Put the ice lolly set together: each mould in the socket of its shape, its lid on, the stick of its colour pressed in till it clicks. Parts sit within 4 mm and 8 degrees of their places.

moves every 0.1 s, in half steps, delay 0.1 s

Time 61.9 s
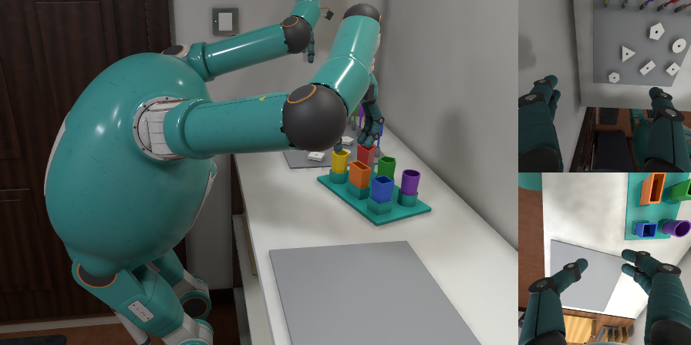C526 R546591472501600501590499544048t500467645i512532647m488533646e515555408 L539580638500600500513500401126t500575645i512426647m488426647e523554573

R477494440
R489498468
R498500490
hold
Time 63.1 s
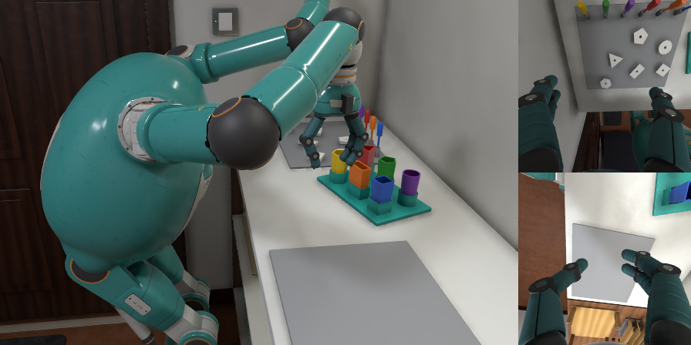C526 R530590451500600500595500531048t500467645i512532647m488533646e487555394 L551580623500600500498500400126t500575645i512426647m488426647e526554561

B488505433
B487506428
B487507425
B487507423
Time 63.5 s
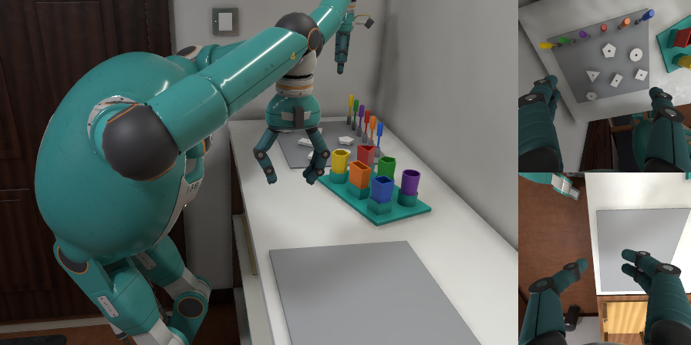C526 R507590433500600500600500509048t500467645i512532647m488533646e453555388 L565580597499600500477500403126t500575645i512426647m488426647e527554542

B487507424
B488507426
B489506431
B489505436
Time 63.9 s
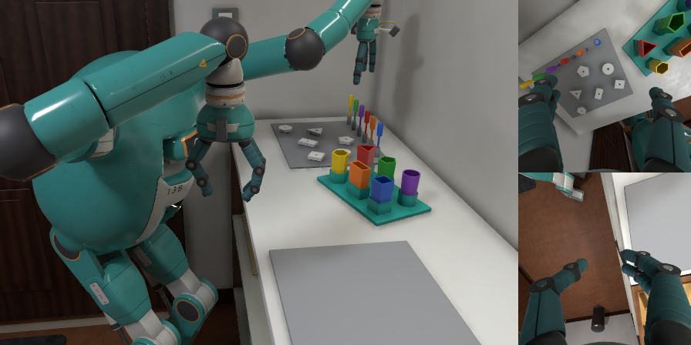C526 R481590422500600500599500487048t500467645i512532647m488533646e418555389 L573580569500600500455500410126t500575645i512426647m488426647e525554523

B490505443
B492504452
B494503462
B495502473
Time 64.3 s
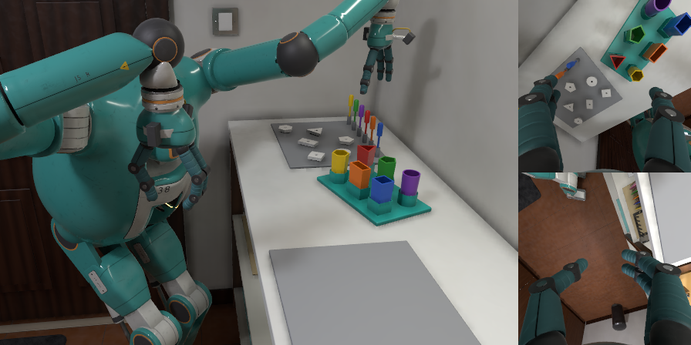C526 R461590417500600500596500472048t500467645i512532647m488533646e394555395 L575580548500600500442500418126t500575645i512426647m488426647e520554511

B497501485
hold
hold
hold
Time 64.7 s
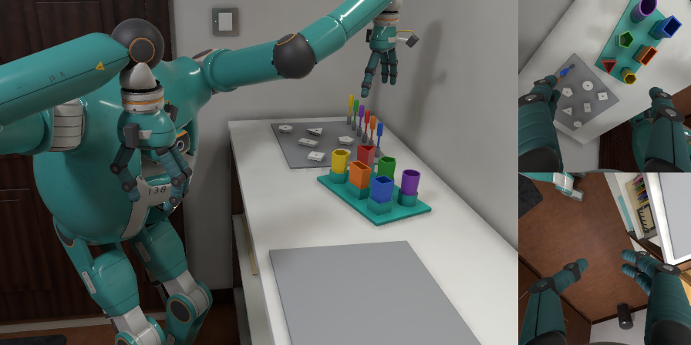C526 R458590417500600500595500469048t500467645i512532647m488533646e390555396 L575580545500600500440500420126t500575645i512426647m488426647e519554509

hold
hold
L491512521500498500500t500497500i500503500m500503500e492488497
L483530544500496500500t500489500i500511500m500511500e488478498
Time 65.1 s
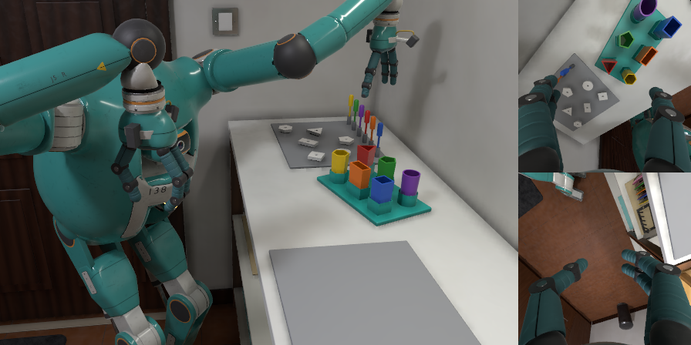C526 R458590417500600500595500469048t500467645i512532647m488533646e391555396 L575581547500600500441500419126t500574646i512427647m488427647e519553508

Re498496502 L477554559500494500500t500488500i500512500m500512500e484474498
L474576565500494500500t500490500i500511500m500511500e492488499
L472588567500494500500t500493500i500511500m500511500e508516499
L472584567500494500500t500494500i500511500m500511500e518526503
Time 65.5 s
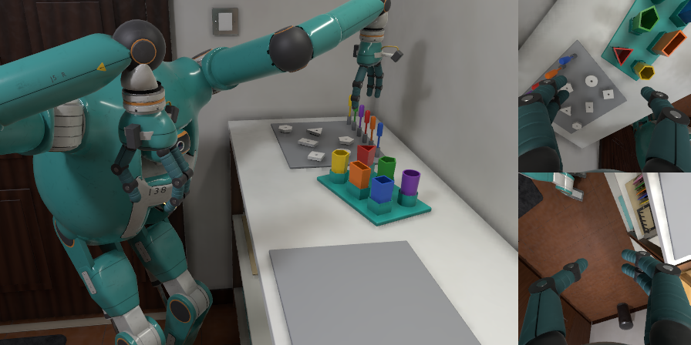C526 R458590417500600500595500469048t500467645i512532647m488533646e390554396 L569596560500600500445500417101t500561646i512442647m488442647e518551509

L474590563502494500500t500495500i500511500m500511500
L478594555502492500500t500494500i500511500m500511500
L484596542500494500500t500493500i500511500m500511500
L487596530500496500500t500492500i500511500m500511500
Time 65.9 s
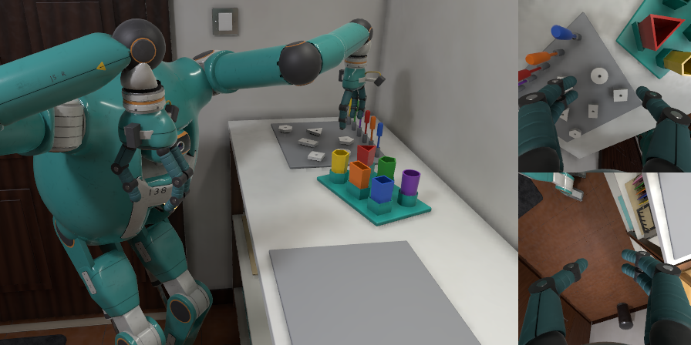C526 R458590417500600500595500469048t500467645i512532647m488533646e390554396 L564617572500600500449499414080t500553646i512456647m488456647e524561510

L493580517t500491500i500505500m500505500e512540502
L497558506t500491500i500504500m500504500
L500528500t500491500
L500510500500498500500t500501499i500503499m500503499
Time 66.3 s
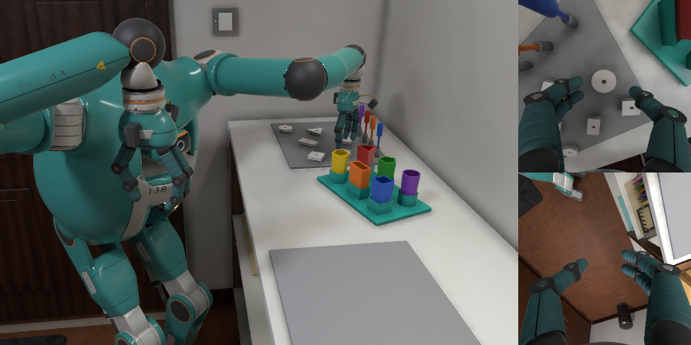C526 R458590417500600500595500469048t500467645i512532647m488533646e390554396 L563630575500600500450500414063t500542646i512462647m488462647e526568511

Lt500492499i500509499m500509499
Lt500498500i500502500m500502500
Lt500489499i500505500m500505500
Lt500499500i500496500m500496500
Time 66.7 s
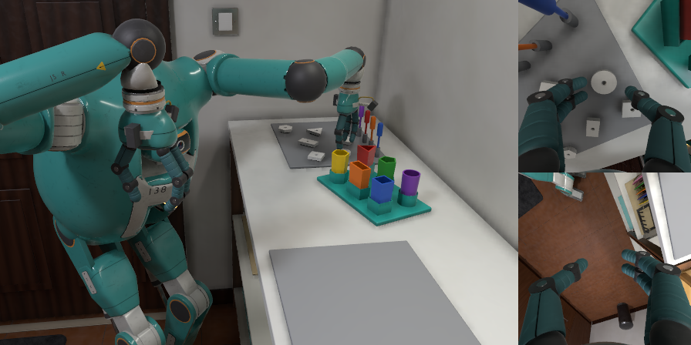C526 R458590417500600500595500469048t500467645i512532647m488533646e390554396 L563630575500600500450500413053t500537645i512467646m488467646e526568511

Lt500501500
hold
L500502500
L498514500
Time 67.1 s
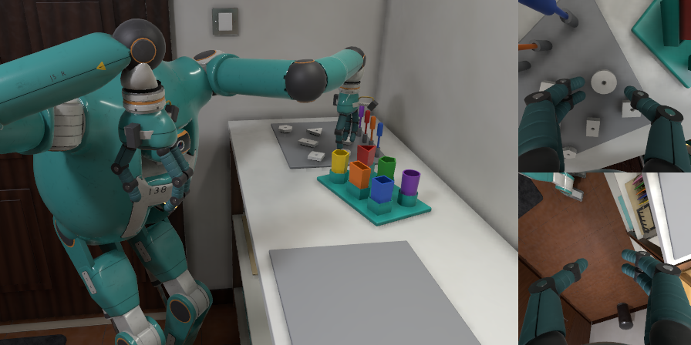C526 R458590417500600500595500469048t500467645i512532647m488533646e390554396 L563630575500600500450500413057t500538645i512464646m488464646e526568511

L498526500
L498530500502502500500
L500526500
L500520500500500498500
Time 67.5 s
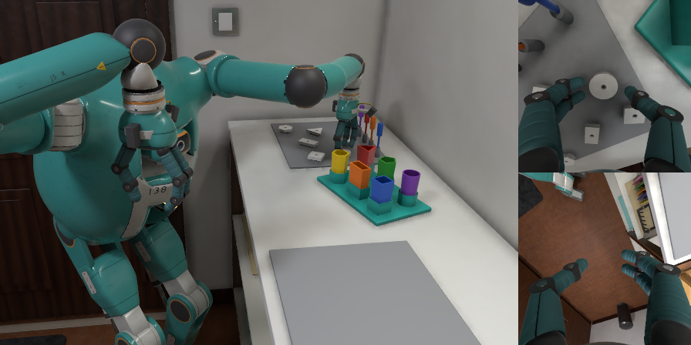C526 R458590417500600500595500469048t500467645i512532647m488533646e390554396 L563636575500600500449500414057t500538645i512464646m488464646e526572510

L500516500
hold
hold
L500500500
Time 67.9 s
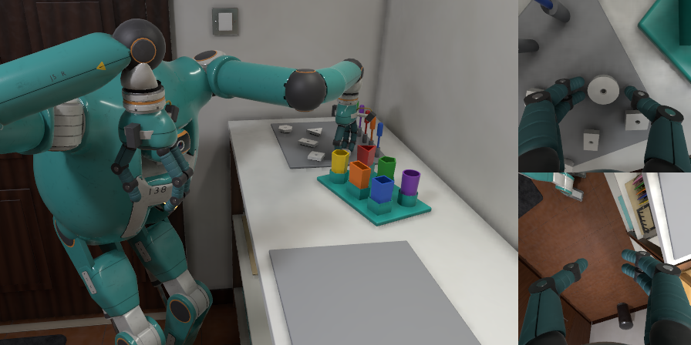C526 R458590417500600500595500469048t500467645i512532647m488533646e390554396 L563638575501600500450501414057t500538645i512464646m488464646e526573510

hold
Lt500496500i500504500m500504500
Lt500495500i500505500m500505500
Lt500495500
Lt500495500i500505500m500505500
Lt500495500i500504500m500504500
Lt500495500i500504500m500504500
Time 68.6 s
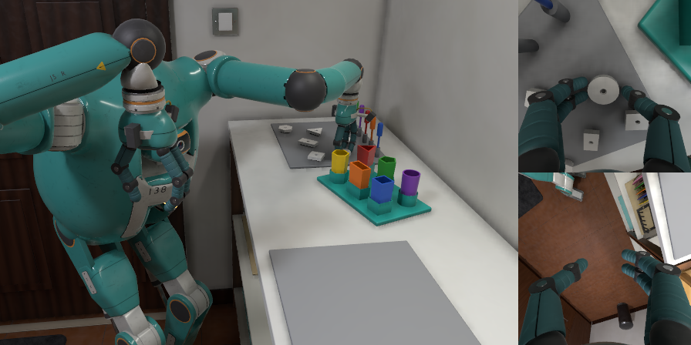C526 R458590417500600500595500469048t500467645i512532647m488533646e390554396 L563638575501600500450501414045t500531646i512469646m488469646e526573510

Lt500495500i500504500m500504500
Lt500500499i500504500m500499500
Lt500497499i500501500m500502500
Lt500492498i500504499m500505499
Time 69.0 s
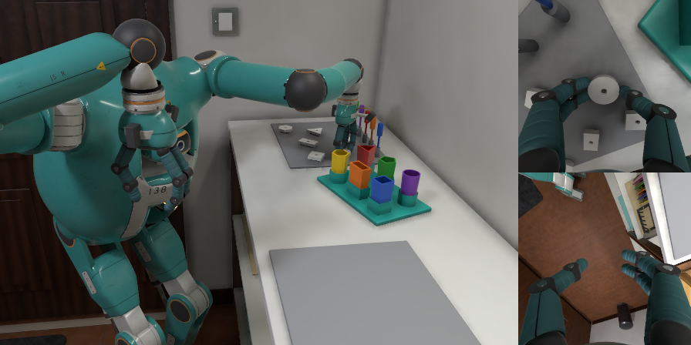C526 R458590417500600500595500469048t500467645i512532647m488533646e390554396 L563638575501600500450501414041t500530645i512472647m488470647e526573510

Lt500487497i500508498m500509498
Li500509498m500509498
L500496500t500488497i500510498m500510498
L500470500
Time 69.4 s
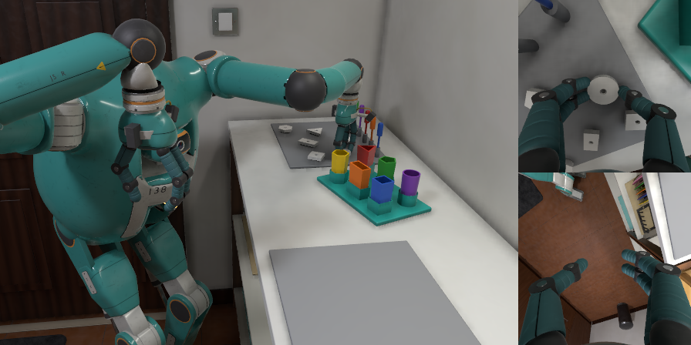C526 R458590417500600500595500469048t500467645i512532647m488533646e390554396 L563638575501600500450501414038t500527645i512472646m488471646e526573510

L500440498
L504418488500498500500
L510406473500496502500e481444493
L520422446500494502500
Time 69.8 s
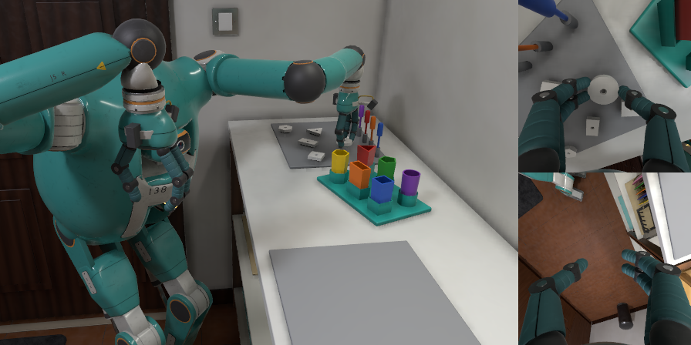C526 R458590417500600500595500469048t500467645i512532647m488533646e390554396 L564624573501600500451501413038t500527645i512472646m488472646e523563509

L530444424500492500500
L536468406500490500500
L539480401500488500500
L539488399500490500500e471502478
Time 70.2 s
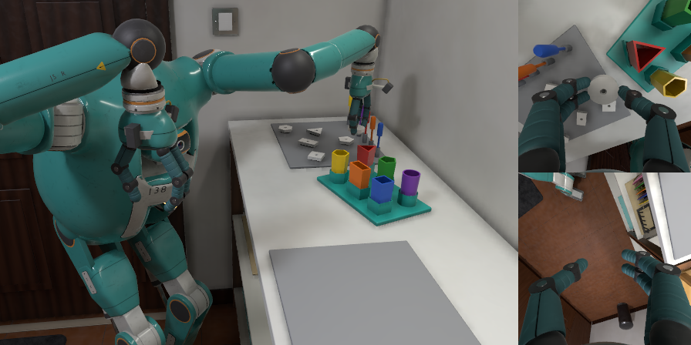C526 R458590417500600500595500469048t500467645i512532647m488533646e390554396 L570613555500600501456501410038t500527645i512472646m488472646e516562503

L539490399500490500500
L539490399498490500500
L539490399498488500500
L539490401498488500500
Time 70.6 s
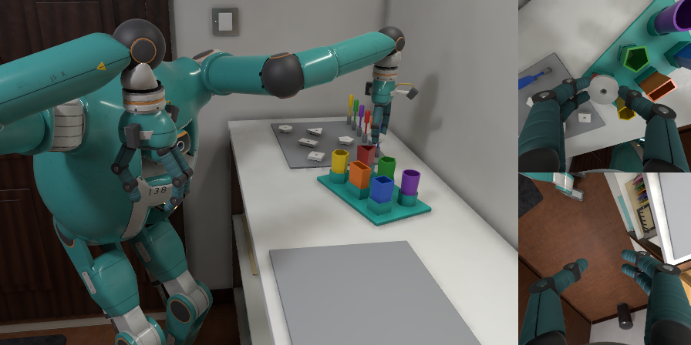C526 R458590417500600500595500469048t500467645i512532647m488533646e390554396 L579610533500600501464500407038t500527645i512472646m488472646e513563501

L539490399498490500500e505496505
L541488401498490500500e512492512
L538490411498490498500e520492515
L526508435498492498500
